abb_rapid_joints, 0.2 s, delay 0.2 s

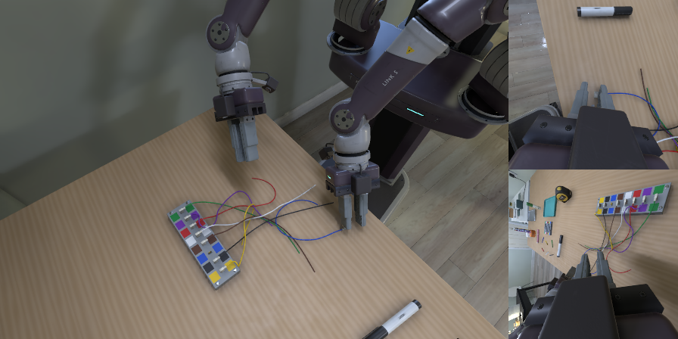R joints 9 23 19 92 71 45 -64, 571 -119 949, 45 61 -66, 21 -79 -58, 16. L joints -30 24 33 90 -62 46 135, 487 108 831, 39 51 -77, 82 -58 3, 22. Torso joints 591. Camera 811 126 1423, -40 -37 -84, -67 74 -1
T_ROB_R: MoveAbsJ [9.0,22.8,18.6,91.9,70.6,45.1,-64.2], vmax, fine, tool0;
T_ROB_R: g_MoveTo 15.9;
T_ROB_L: MoveAbsJ [-29.7,24.2,33.3,90.5,-62.0,45.6,135.5], vmax, fine, tool0;
T_ROB_L: g_MoveTo 22.0;
Set_torso [591.3];

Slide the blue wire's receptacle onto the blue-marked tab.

T_ROB_L: MoveAbsJ [-26.4,25.7,25.0,95.5,-53.0,39.6,89.4], vmax, fine, tool0;
